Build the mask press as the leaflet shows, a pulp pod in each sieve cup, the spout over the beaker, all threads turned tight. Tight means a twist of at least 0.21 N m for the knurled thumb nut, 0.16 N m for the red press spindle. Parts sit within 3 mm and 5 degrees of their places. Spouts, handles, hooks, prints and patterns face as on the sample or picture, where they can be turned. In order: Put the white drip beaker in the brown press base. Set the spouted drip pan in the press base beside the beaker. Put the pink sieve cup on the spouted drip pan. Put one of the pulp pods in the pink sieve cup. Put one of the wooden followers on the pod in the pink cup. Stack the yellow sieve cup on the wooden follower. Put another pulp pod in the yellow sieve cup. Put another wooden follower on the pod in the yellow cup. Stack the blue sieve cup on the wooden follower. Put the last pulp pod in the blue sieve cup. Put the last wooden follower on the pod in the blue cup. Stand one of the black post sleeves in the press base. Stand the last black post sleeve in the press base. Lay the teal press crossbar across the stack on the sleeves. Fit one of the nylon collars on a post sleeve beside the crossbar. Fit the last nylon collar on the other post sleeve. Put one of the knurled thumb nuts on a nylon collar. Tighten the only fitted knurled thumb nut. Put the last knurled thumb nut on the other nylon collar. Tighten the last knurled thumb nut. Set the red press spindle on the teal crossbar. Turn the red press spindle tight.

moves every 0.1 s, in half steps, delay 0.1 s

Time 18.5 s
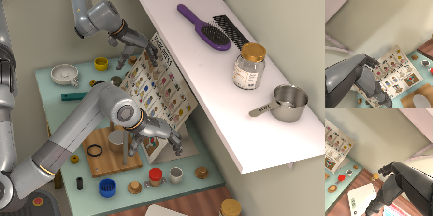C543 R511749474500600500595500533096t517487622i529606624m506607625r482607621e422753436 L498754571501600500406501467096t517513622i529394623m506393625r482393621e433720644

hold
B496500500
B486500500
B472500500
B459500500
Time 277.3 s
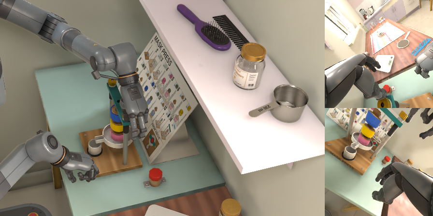C543 R459819502501600499595500531028t516524623i526570625m506569624r487540567e400745416 L495775521501600500453500588064t515490624i528410625m506409624r487460567e424747604

L506502543t504509500
L526504538t501510499
L539504520t497508499
R502500501 L544500498
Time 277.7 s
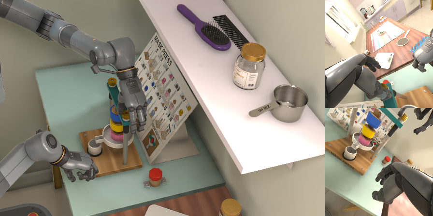C543 R458819503501600499595499531028t516524623i526570625m506569624r487540567e400745416 L496776528501600500452500588073t525498624i528410625m506409624r487460567e421748609

L532498474t495499500
R501500498 L517498457t494495500
L495498453t497494501
R498500495 L474498457t501493501
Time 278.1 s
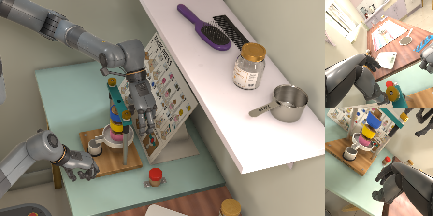C543 R459819504501600499595500532028t516524623i526570625m506569624r487540567e401745417 L503776527501600500452500588079t514504623i528410625m506409624r487460567e425745604

L458498477t506494501
L449498497t509497501
R497498503 L457502522t510503501
L475502535t507505500
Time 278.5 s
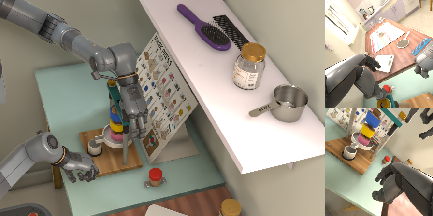C543 R458819502501600499595500531028t516524623i526570625m506569624r487540567e400744416 L495775521501600500453500588066t516491624i528410625m506409624r487460567e424747604

L499502545t504507500
L515500545t499503500
L513502527
L504500506t497500500
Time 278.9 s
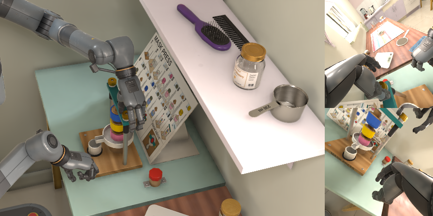C543 R459819503501600499595500532028t516524623i526570625m506569624r487540567e401745416 L495776530501600500452501588072t519498624i528410625m506409624r487460567e420748610

Lt498500500
hold
L499500497
L488500482
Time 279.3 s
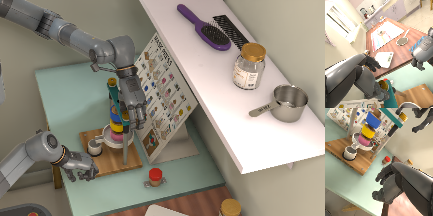C543 R458819503501600499595500532028t516524623i526570625m506569624r487540567e401745416 L495776530501600500452500588072t517498624i528410625m506409624r487460567e420748610

L479500466
L488498476
L508498497
L524500516
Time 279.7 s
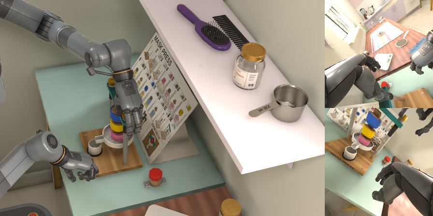C543 R458819503501600499595500532028t516524623i526570625m506569624r487540567e401745416 L493776526501600500452500588072t517498624i528410625m506409624r487460567e420749608

L532502523
L539502516
L542500497t495495500
L536500480t496493500
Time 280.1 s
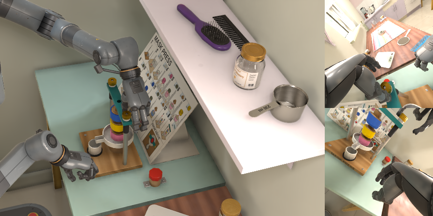C543 R458819503501600499595499532028t516524623i526570625m506569624r487540567e401745416 L499776529501600500452500587078t518503623i528410625m506409624r487460567e422747608

L526500474t498491500
L503500497
L483498527t501497500
L463498533t502501500
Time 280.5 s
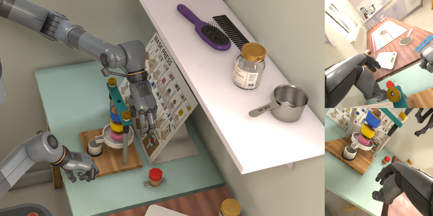C543 R459819502501600499595500531028t516524623i526570625m506569624r487540567e401745416 L503776527501600500452500588069t515495623i528409625m506409624r487460567e425745605

L452498518
L465500501t503503500
L487500495
hold
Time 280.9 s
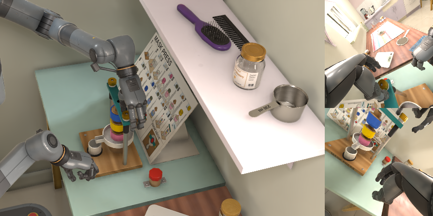C543 R458819503501600499595500532028t516524623i526570625m506569624r487540567e401745416 L495776531501600500452501588071t517497623i528409625m506409624r487460567e420748610

hold
hold
hold
L499500502
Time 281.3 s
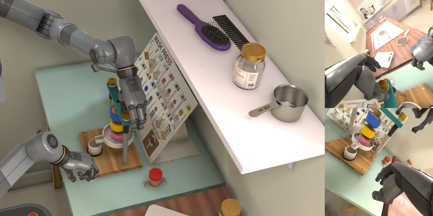C543 R459819503501600499595500532028t516524623i526570625m506569624r487540567e401745416 L495776530501600500452500588072t517497623i528409625m506409624r487460567e420748610

L499500502
hold
hold
L494500509t500495500i500503500m500503500
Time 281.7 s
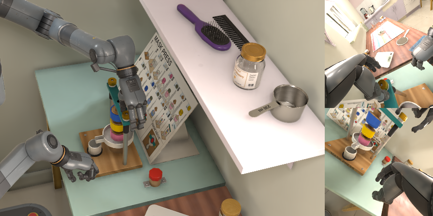C543 R459819503501600499595500532028t516524623i526570625m506569624r487540567e401745416 L495776531501600500452500588072t517497623i528409625m506409624r487460567e419748611

L489502517t500490500i499509500m500508500
L487502521t500486500i499512500m500512500
L490502520502494501500t500487500i499512500m500512500
L495502513502456501500t500489500i499512500m500512500
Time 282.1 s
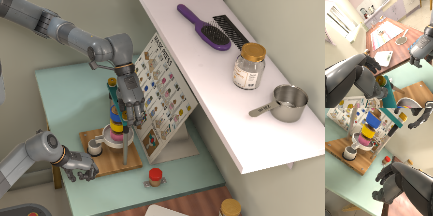C543 R458819503501600499595500532028t516524623i526570625m506569624r487540567e401745416 L493776534501600500451500587052t517487623i527419625m506418624r487460567e417749613

L499502504500416500500t500491500i499512500m500512500
L499498497498398499500t500492500i499512500m500512500
L499496497500394500500t500492500i499512500m500512500
L499498497501392498500t500491500i499505500m500510500
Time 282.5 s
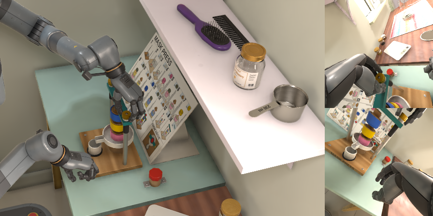C543 R458819503501600499595500532028t516524623i526570625m506569624r487540567e401745416 L493777536500600500411500546027t517476623i525433625m506433625r487460567e412755610

L501500498501392498500t500491500i500500499m500505500e524502449
L498500499500392500500t500499500i500504499m500501499e557466471
L500500500501400498500t502491497i499509498m500505497r500500497e569450474
L502500501503436499500t503484494i499513497m500509495e548464478
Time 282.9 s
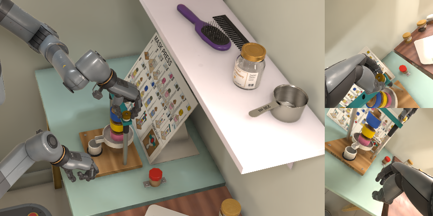C543 R458819503501600499595500532028t516524623i526570625m506569624r487540567e401745416 L492776535500600499405500470021t516473624i525434625m506436625r487460567e416756600

L500498500502476501500t503481494m500509496r500500497
Lt504479494i499512497m500510497r500500497
L500498500500500500500t503486496i499509497m500506498r500500497
Li499510497r500500497
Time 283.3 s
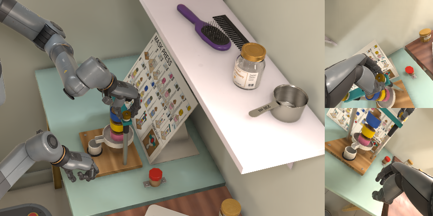C543 R459819503501600499595500532028t516524623i526570625m506569624r487540567e401745416 L493777535501600500412500452018t516472623i525437625m506439624r487460563e422751598

Lr500500497
hold
Lr500499497
hold
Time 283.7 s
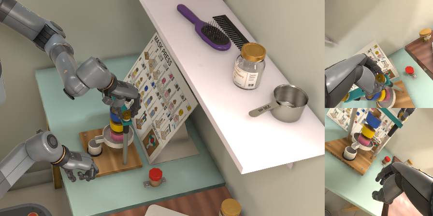C543 R459819503501600499595500532028t516524623i526570625m506569624r487540567e401745416 L493777535501600500412501452019t517473623i525437625m506439624r487460559e422751597

L499498497500506500500e503492510
L501500498500540500500t503485496r500499499e500480548
L501500498500578500500t503484496e487482575
L498500499500596500500t503481495i499510497m500507497r500499499
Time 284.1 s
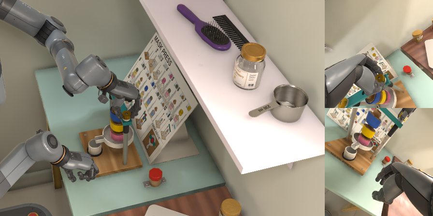C543 R459819503501600499595500532028t516524623i526570625m506569624r487540567e401745416 L493777535501600501405501470019t517473623i525437625m506439624r487458557e422749602

L498500499500600500500t503480494i499512497r500499499
L499500497499600502500t503479494i499513496m500508497
L499502497499598502500
L496502499499598502500
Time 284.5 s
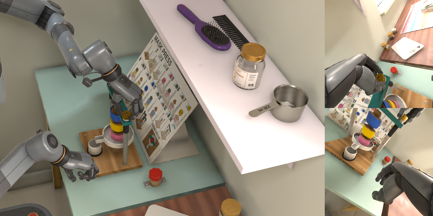C543 R459819503501600499595500532028t516524623i526570625m506569624r487540567e401745416 L493776535501600501409500541018t517472623i525436625m506439624r486457556e419744617

L496502499499600502500
L496502499499600502500
L496502500499598502500
L496502500499598502500
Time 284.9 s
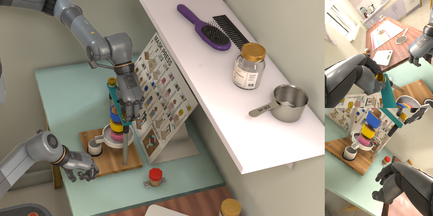C543 R459819503501600499595500531028t516524623i526570625m506569624r487540567e401745416 L493776535501600501459500591018t518472623i525436625m506439624r486457556e423732624

L494502500499594502500
L494500500499560502500
L494500500500524500500t501482494i499513496m500506497
Lt500480493i499514496m500506497
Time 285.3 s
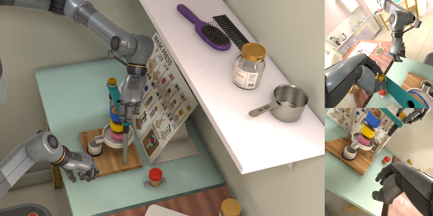C543 R459819503501600499595500531028t516524623i526570625m506569624r487540567e401745416 L494776535501600500510500599018t519472623i525436625m506441624r486457556e431727617

Lt499479493
Lt499484496i499510497m500505498
L494502500502496501500t500495499i500504499m500502499
L494502500502490501500t501501500i500499500m500499500
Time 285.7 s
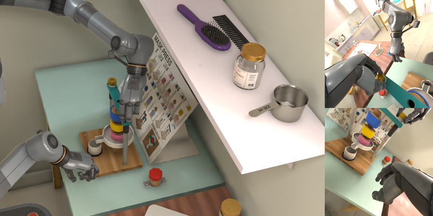C543 R459819503501600499595500531028t516524623i526570625m506569624r487540567e401745416 L493776535502600500511500599018t519473623i525436625m506440624r486457556e431727616

L493502501502488501500t501501500
L495502502502482501500t501501500i500498500m500498500
L497502501502454501500t501502500i500498500m500498500
L497502501502424501500t500505500i501493500m500493500r500501502
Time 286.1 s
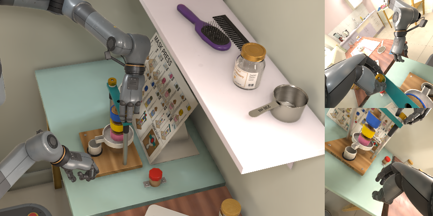C543 R459819503501600499595500532028t516524623i526570625m506569624r487540567e401745416 L493776535501600501498499600023t519475624i525434625m506438624r486457556e430727618

L497502503500408500500t499507500m500489500r500501505
L499500502499404497500t498504500m500490500r500501505e462538519
L501498498499404497500t498500500i500498499m500495500r500501505
L501498496499404497500i500500499m500499500r500501505
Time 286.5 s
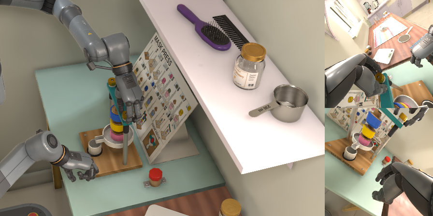C543 R458819503501600499595500532028t516524623i526570625m506569624r487540567e401745416 L493777536500600501438499578037t518481624i526428625m506427625r487458561e423732624

L501498496499404497500m500501500r500501505
L501496498499404497500
L500496500501404498500m500501500
L500498500501404498500
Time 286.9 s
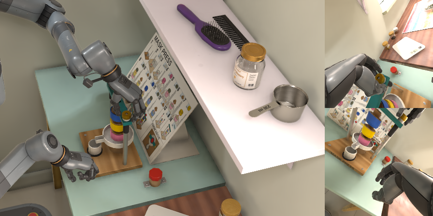C543 R459819503501600499595500532028t516524623i526570625m506569624r487540567e401745416 L493777535500600500404500529035t517479624i526428625m506427625r487459566e420742618

L500498500501404498500
L500498500501410498500e523512425
L500498500503442499500
hold
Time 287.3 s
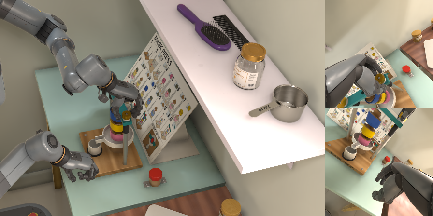C543 R459819503501600499595500532028t516524623i526570625m506569624r487540567e401745417 L493777535500600499407500463035t517479624i526428625m506428625r487459566e423748603

L499498502501496498500
hold
hold
hold
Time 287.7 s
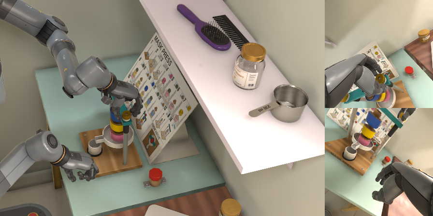C543 R458819503501600499595500532028t516524623i526570625m506569624r487540567e401745417 L493776535501600500411501454035t517479624i526428625m506428625r487459566e424748600

hold
L501500498
L501502498
hold
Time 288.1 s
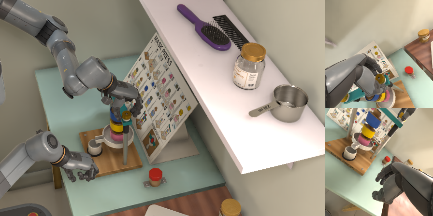C543 R459819503501600499595500532028t516524623i526570625m506569624r487540567e401745416 L493776535501600500411501454035t517479624i526428625m506428625r487459566e424748600

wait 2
Lt500495500i500504500m500505500
hold
Lt500495500i500505500m500505500
Lt500495500i500505500m500505500
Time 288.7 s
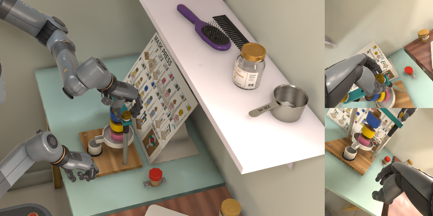C543 R459819503501600499595500532028t516524623i526570625m506569624r487540567e401745416 L493777535501600500411501454029t517476624i526431625m506431625r487459566e424748600

Li500505500m500505500
Lt500501500i500505500m500505500
Li500505500m500500499
Lt500492498i500503499m500504498
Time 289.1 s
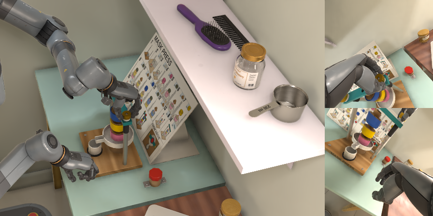C543 R458819503501600499595500532028t516524623i526570625m506569624r487540567e401745416 L493777535501600500411501454022t517473624i525435625m506435625r487459566e424748600

L498500499t502476493i499508497m500510496r500500498
Lt503471490i499511496m500513495r500500497
L500498500500522500500
L500500500500564500500i499512496m500513495r500500497e492480564
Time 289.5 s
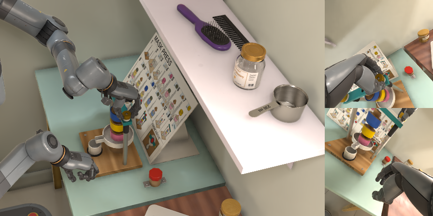C543 R459819503501600499595500532028t516524623i526570625m506569624r487540567e401745416 L493777535501600500411501454019t517471623i525437624m506436624r487459565e424748600

L500500500500594500500t502472489i499513495m500514494r500500497
L502500501500604500500t502469488i499515495m500515494
L502498501500582500500t500467486i499517494m500516493r500500497
L502498501500542500500t499465484i499518493
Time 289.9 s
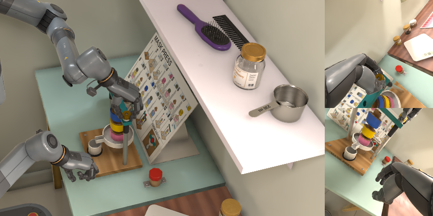C543 R458819503501600499595500532028t516524623i526570625m506569624r487540567e401745416 L493777535501600501401501510017t521470623i525437624m506438624r487459561e421743614

Lr500499497
L501498498498504499500t496466485
hold
Lt495466484r500499498
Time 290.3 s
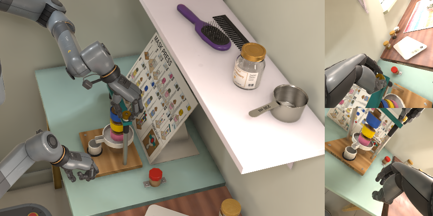C543 R458819503501600499595500532028t516524623i526570625m506569624r487540567e401745416 L493777535501600501404501527016t523470623i525437624m506438624r487459558e420741618

hold
L501500498500518500500
L501500498500546500500
L502500501500550500500e504468527
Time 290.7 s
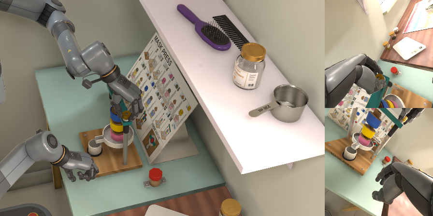C543 R458819503501600499595500532028t516524623i526570625m506569624r487540567e401745416 L492777535501600500405501532016t521470623i525437624m506438624r486458556e420741619

L502500501500528500500t496466484m500516492
hold
hold
hold
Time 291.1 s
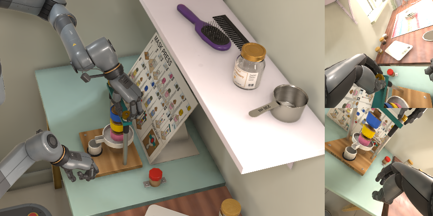C543 R458819503501600499595500532028t516524623i526570625m506569624r487540567e401745416 L492777535501600501414501551016t520470623i525437624m506438624r486458556e421737622

R500500500
Lt495466484
L503500499500518500500
L503500499500548500500
L504500501500552500500
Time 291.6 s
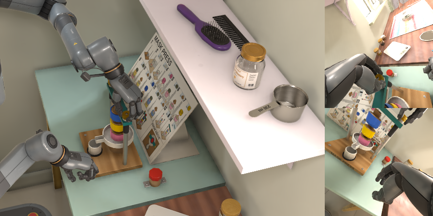C543 R458819503501600499595499532028t516524623i526570625m506569624r487540567e401745416 L492777535501600500416501555016t520470623i525438624m506437624r486458556e421737623

L507500505500528500500t496466484i499512495m500518491
hold
hold
R506488500t500497500i500503500m500503500 Lt496474490i499509497m500514494
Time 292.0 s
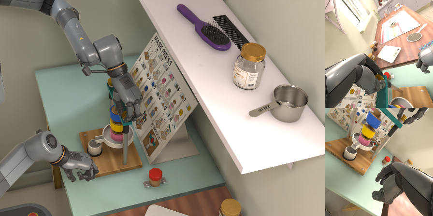C543 R458819503501600499595499531028t516524623i526570625m506569624r487540567e401745416 L492776534501600500430500572015t519470623i525440623m506436624r486458556e422733625

R516476504502498501500t500491500i501509500m500509500 Lt498491497i500503499m500505498
R543482511500494500500t500487500i501512500m500512500 Lt500501500i500499500m500499500
R571494517500488500500 Lt500501500i500499500m500499500
R590500523500486500500 Lt499501500i500499500m500498500
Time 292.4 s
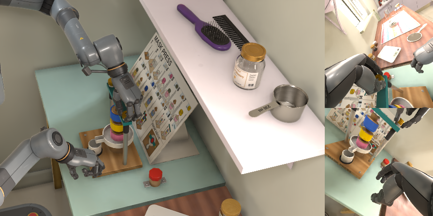C543 R464816504501600499594499534047t516515623i526579625m506579624r487540567e404744416 L492776534501600500430501572019t520472623i525439624m506435625r486458556e422733625

R596504523499484502500e583506518 L505496504t499501500i500498500m500498500
R597504526500484500500e584504523 L505480504t498505500i501494500m500495500r500501502
R597504526500484500500e578502525 L500464504t497507500i501489501m500494500r500501505
R597504526500484500500e574500530 L487454501500496500500t496506500i501489501m500496500r500501505
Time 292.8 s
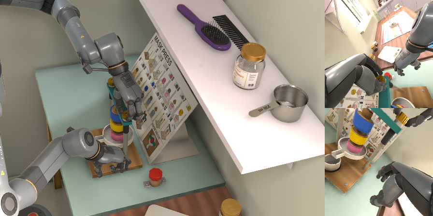C543 R485816510500600499589500545054t516511623i527582625m506582624r487540567e420746420 L493774535501600500431501572027t520476624i525435624m506431625r487458557e422732625

R598504524501484498500e573496533 L467458497500490500500t497503500i500495501m500498500r500501505
R596504523503484499500 L439486495500480500500t499500500r500501505
R594502524502484501500 L416520494501474503500r500501505
R588504522500486500500 L407540495501470503500
